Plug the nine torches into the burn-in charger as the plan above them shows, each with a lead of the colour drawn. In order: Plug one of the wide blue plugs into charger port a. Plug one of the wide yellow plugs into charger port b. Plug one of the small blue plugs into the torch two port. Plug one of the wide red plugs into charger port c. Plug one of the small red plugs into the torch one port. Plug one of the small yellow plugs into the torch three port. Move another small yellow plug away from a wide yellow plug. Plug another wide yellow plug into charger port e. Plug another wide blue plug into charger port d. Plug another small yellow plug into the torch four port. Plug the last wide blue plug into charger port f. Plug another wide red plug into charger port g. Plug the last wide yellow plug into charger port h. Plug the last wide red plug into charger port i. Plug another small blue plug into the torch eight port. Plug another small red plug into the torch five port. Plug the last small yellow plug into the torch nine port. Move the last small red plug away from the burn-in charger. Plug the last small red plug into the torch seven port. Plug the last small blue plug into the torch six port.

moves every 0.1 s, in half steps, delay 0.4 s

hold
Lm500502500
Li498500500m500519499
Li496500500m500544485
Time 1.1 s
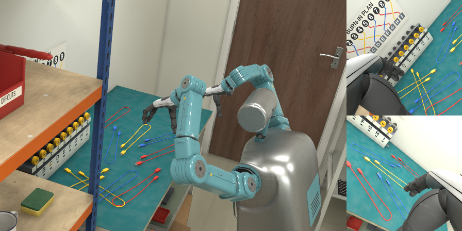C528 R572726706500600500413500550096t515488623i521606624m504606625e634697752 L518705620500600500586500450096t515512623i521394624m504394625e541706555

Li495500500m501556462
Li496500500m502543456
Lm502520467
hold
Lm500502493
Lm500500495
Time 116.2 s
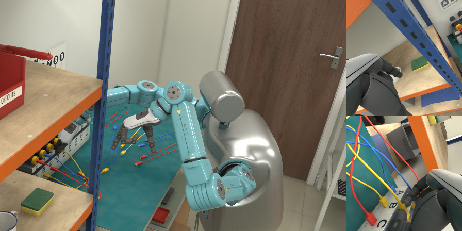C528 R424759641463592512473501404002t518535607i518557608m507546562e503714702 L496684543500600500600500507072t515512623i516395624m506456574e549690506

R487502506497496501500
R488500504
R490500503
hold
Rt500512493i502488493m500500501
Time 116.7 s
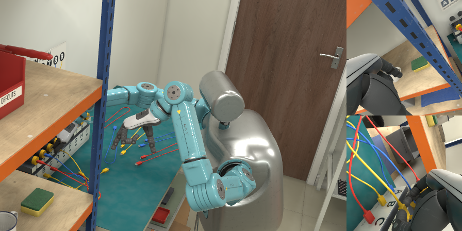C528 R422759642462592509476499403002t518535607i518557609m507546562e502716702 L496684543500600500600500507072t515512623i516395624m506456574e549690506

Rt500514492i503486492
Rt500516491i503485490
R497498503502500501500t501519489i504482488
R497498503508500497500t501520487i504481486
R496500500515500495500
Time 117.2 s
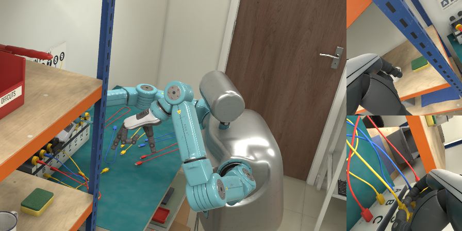C528 R420759642461592507477498403002t518535607i518557608m507546562e502717700 L496684543500600500600500507072t515512623i516395624m506456574e549690506

hold
R495502502504500500500
R493502506
R491502505
R490502504
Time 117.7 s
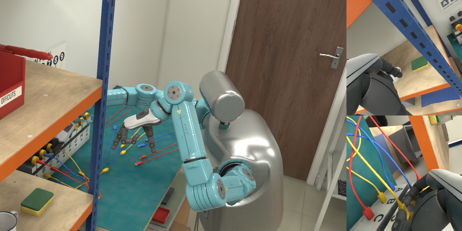C528 R420759643463592512477504403001t518535607i519557608m507546563e501715697 L496684543500600500600500507072t515512623i516395624m506456574e549690506

hold
R491502505
hold
hold
R490502509490504503500
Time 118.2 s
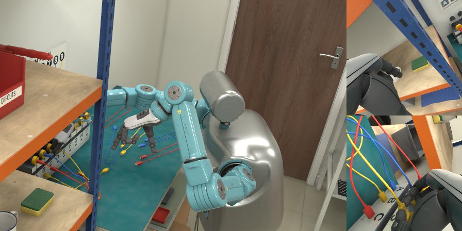C528 R420759643463592514478506403001t519535606i519557608m507546563e501715696 L496684543499600500600501507072t515512623i516395624m506456574e549690506

R487502510481506503500
R489502511484504502500
hold
hold
hold
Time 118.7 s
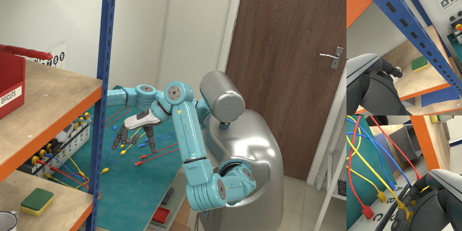C528 R419760643463592510476501403001t519535606i519557608m507546563e501716697 L496684543499600500600501507072t515512623i516395624m506456574e549690506

R488500508501504498500
R486500507
R487500510503504499500
R487502510
hold
hold
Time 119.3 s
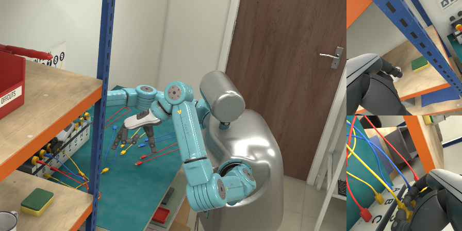C528 R419760643462593506476496403001t519535606i519557608m507546563e502718699 L496684543499600500600501507072t515512623i516395624m506456574e549690506

hold
R491502507
R490502509
hold
hold
R495502507
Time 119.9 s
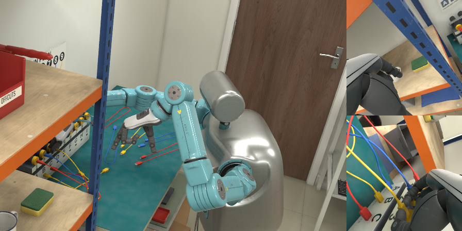C528 R418759643464593507474498403001t519535606i519557608m507546563e501717698 L496684543499600500600501507072t515512623i516395624m506456574e549690506

R500502504t499516491i502485491
Rt500506497i501494497
Rt500499500i500501500
Rt501498500
Rt500497501i499502500
Rt500496501i500502500
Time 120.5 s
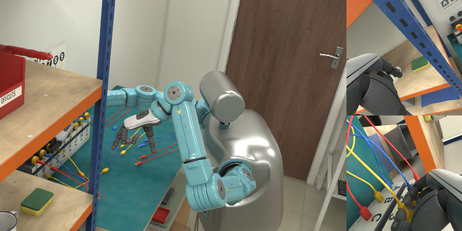C528 R418759643463593508474498404001t519535606i519557608m507546563e501717698 L496684543500600500600500507072t515512623i516395624m506456574e549690506

Rt499495501i499506499m500499502
Rt499497500i499506499m500498506
Rt499499499m500498507
Rt499500499i499501500m500499507
R503498499m500500506
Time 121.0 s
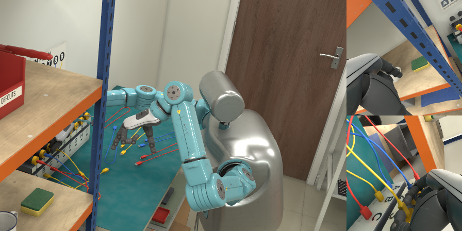C528 R418760643463593508474498404005t519532607i519560609m507546563e502717698 L496684543500600500600500507072t515512623i516395624m506456574e549690506

R507490499i500499500
R514482497i500499500
R532476491m500500501
R546472486e512470539
R552476493e516468545
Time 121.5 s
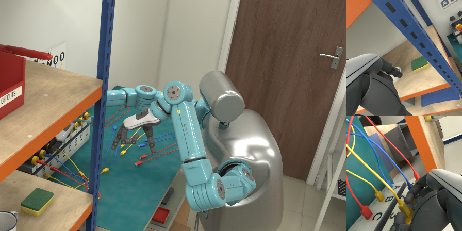C528 R419760643464593508474498404010t518530606i518565608m507543571e502717699 L496684543500600500600500507072t515512623i516395624m506456574e549690506

R555482503500502500500t500497500i500502500
R553492519501508503500
R549498533502514505500
R542512536503518508500t499499500
R535530531505522509500
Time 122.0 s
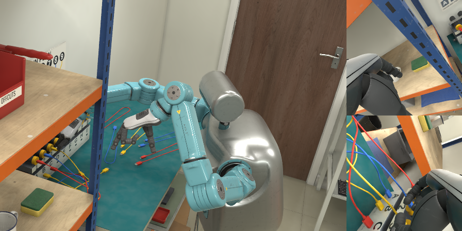C528 R426754641463593508474498404009t518530606i518565608m507543574e504711707 L496684543500600500600500507072t515512623i516395624m506456574e549690506

R529552524508528512500
R526568517510532513500
R520578510510532513500
R515582506508530512500e485534483
R511576504505522509500e486534481
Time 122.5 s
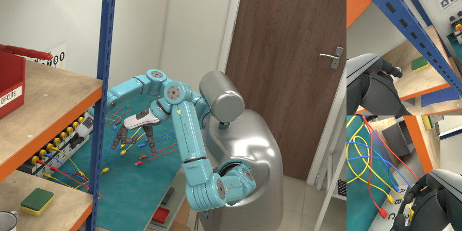C528 R439755649459590516461498408013t517527606i518567608m507543574e511707721 L496684543500600500600500507072t515512623i516395624m506456574e549690506

R508564501504512506500
R506548502
R504534501
R502516501
hold
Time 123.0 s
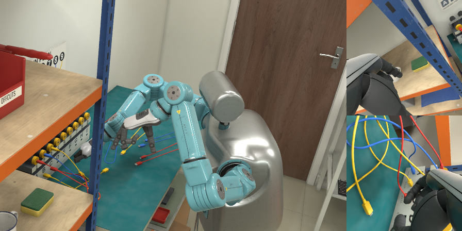C528 R444773652456584533440500420013t517527606i518567608m507543574e509714719 L496684543500600500600500507072t515512623i516395624m506456574e548690506

hold
hold
R498506499
R498514499500502500500
R499524497500506500500
